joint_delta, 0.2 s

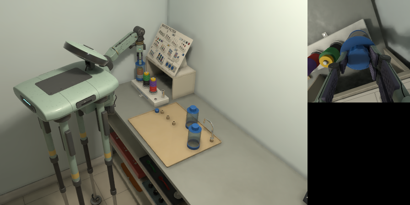R joints -56 112 73 59 -101 -114 31, 766 242 230, 0 0 -100, 64 77 0, 42. Torso joints 608. Base. Camera -617 -1264 1243, 59 57 -57, 70 -72 0

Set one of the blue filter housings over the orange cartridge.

R494490498515503506493488 B500500500
